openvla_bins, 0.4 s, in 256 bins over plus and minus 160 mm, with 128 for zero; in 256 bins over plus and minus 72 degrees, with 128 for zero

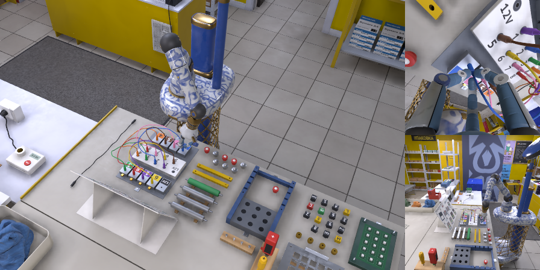R -96 50 1972, -30 63 71, -94 -32 -11, 8, tips 0 -12 147, 10 6 147, -11 6 147. Base. Camera 2382, 4 -69 -72

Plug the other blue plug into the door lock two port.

126 131 132 127 140 115 13 128 128 128 128 128 128 128 128 128 128 128 128
